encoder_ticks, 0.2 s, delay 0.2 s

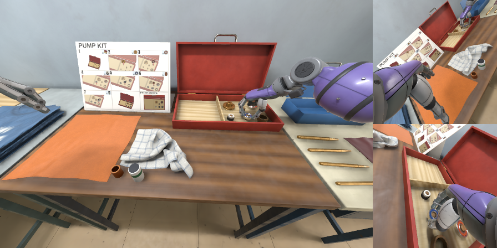R joints 119 50 -77 73 102 -63 -31, 645 -237 835, -1 0 -100, 63 77 -1, 27, tips 16 27 124, 23 68 125, 6 69 125, -10 43 56. L joints 143 101 -71 122 107 -85 0, 378 370 994, 0 0 -100, -91 42 0, 96, tips 15 12 123, 21 -106 124, 4 -106 125, -13 -107 122. Torso joints 264. Base. Head 3 41. Camera 212 4 1153, 75 4 -66, 5 -100 0
3396,2613,1171,2884,3203,1328,1691,27,16,27,124,23,68,125,6,69,125,-10,43,56,3679,3199,1239,3434,3271,1086,2052,96,15,12,123,21,-106,124,4,-106,125,-13,-107,122,264,0,0,2048,2082,2518

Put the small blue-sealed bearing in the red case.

3382,2613,1172,2884,3199,1341,1687,12,17,45,119,22,61,123,6,59,122,-10,43,56,3679,3199,1239,3434,3271,1086,2052,96,15,12,123,21,-106,124,4,-106,125,-13,-107,122,264,0,0,2048,2081,2518
